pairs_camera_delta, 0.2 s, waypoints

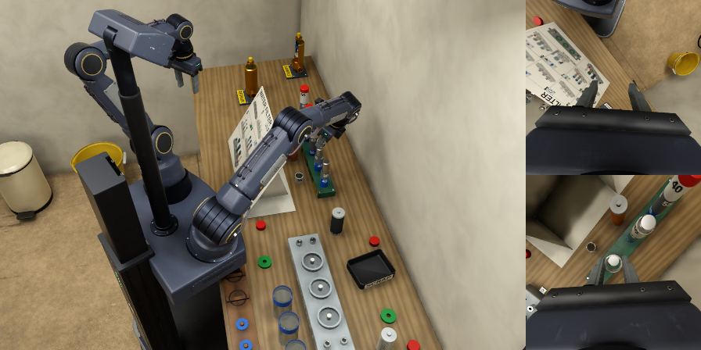R 214 -123 1809, -29 48 82, 56 -61 56, 31. L -255 -303 1691, 2 69 73, -83 -39 39, 56. Base. Camera 1416, -2 -68 -73

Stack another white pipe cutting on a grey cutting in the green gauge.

R: position x=-2 y=+9 z=+12 rotation rx=+0.1 ry=+0.0 rz=+0.0 grip=-31 | L: position x=+0 y=+0 z=+0 | base forward=+0 left=+0 turn_left=+0.0
